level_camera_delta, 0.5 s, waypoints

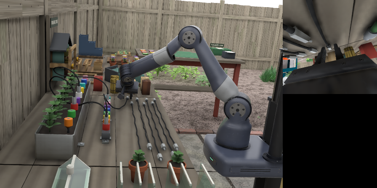R -44 451 1605, 1 71 70, -100 0 2, 29. Base. Camera 472, 2 26 97, 100 -7 0

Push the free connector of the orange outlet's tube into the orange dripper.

R501506502500500500471 B500500500
